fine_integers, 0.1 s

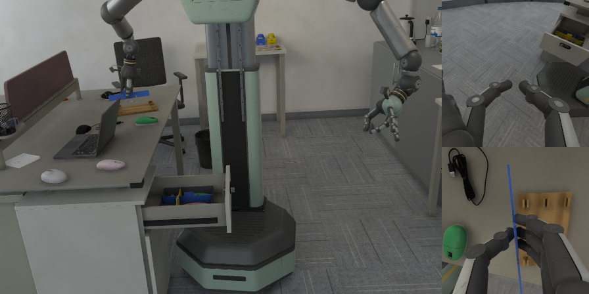R -325 -577 320, 10 -19 -98, -88 -47 0, 0, tips 0 -8 144, 23 6 146, 0 6 147, -23 6 146. L 213 538 325, 53 -63 -57, -77 -64 0, 10, tips 0 15 145, 23 -102 129, 0 -12 147, -23 -101 131. Base. Camera 1810 304 912, -91 -18 -38, -17 98 -6
-32473,-57651,32012,25888,-15564,2835,0,0,-848,14419,2303,633,14615,0,615,14682,-2303,641,14590,21305,53788,32503,22496,-10480,11773,952,0,1473,14518,2303,-10231,12881,0,-1248,14674,-2303,-10101,13067,0,0,0

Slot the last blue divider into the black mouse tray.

-32683,-57581,31958,25900,-15578,2855,0,0,1391,13130,2303,-567,14082,0,-816,14031,-2303,-436,14113,21071,53783,32516,22496,-10494,11809,992,0,1515,14532,2303,-10239,12871,0,-1283,14686,-2303,-10348,12904,2052,839,66
